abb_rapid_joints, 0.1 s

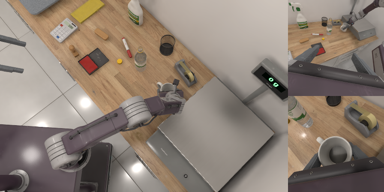R joints 61 69 72 52 39 68, 422 -573 73, 53 8 -85, 15 -99 0, 79. L joints 12 17 110 57 72 58, 419 50 382, 11 -79 -61, -99 -15 2, 110. Torso joints 843. Camera 4 -474 1246, 31 2 -95, 6 -100 0
T_ROB_R: MoveAbsJ [61.1,68.9,72.4,52.4,39.1,68.2], vmax, fine, tool0;
T_ROB_R: g_MoveTo 79.5;
T_ROB_L: MoveAbsJ [12.3,16.8,109.8,56.7,71.8,58.4], vmax, fine, tool0;
T_ROB_L: g_MoveTo 110.0;
Set_torso [842.9];

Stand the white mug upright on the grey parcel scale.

T_ROB_R: MoveAbsJ [61.4,60.3,79.0,51.7,37.7,74.2], vmax, fine, tool0;
T_ROB_R: g_MoveTo 69.3;
T_ROB_L: MoveAbsJ [12.4,16.8,110.0,56.7,71.9,58.2], vmax, fine, tool0;
